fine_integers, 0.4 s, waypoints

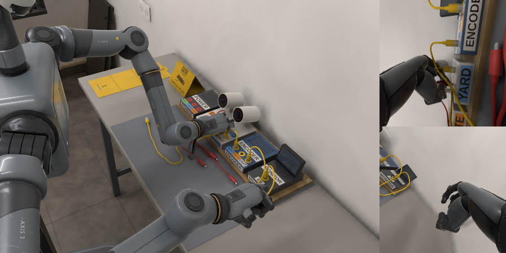R 559 -338 210, 57 -13 -81, 79 35 50, 13, tips 17 26 108, 26 66 109, 6 44 75, -13 40 67. L 644 149 70, 48 69 -54, -86 28 -41, 0, tips 14 -34 108, 24 -53 110, 6 -45 63, -14 -43 56. Base. Camera 251 -788 927, 21 73 -65, 97 -26 1
55906,-33824,20956,14853,20640,3173,1251,1716,2614,10767,2572,6615,10853,560,4415,7525,-1308,3993,6655,64422,14911,7020,-14458,15936,2587,0,1360,-3425,10832,2441,-5281,11033,560,-4523,6271,-1358,-4304,5632,0,0,0

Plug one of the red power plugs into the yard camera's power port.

55931,-33832,20929,14856,20623,3163,1280,1707,2608,10767,2568,6674,10860,560,4419,7531,-1300,3975,6709,64213,14928,6795,-14393,15794,2730,4,1753,-4321,10444,2340,-4354,10477,560,-4525,6262,-1350,-4313,5635,-3,0,-4
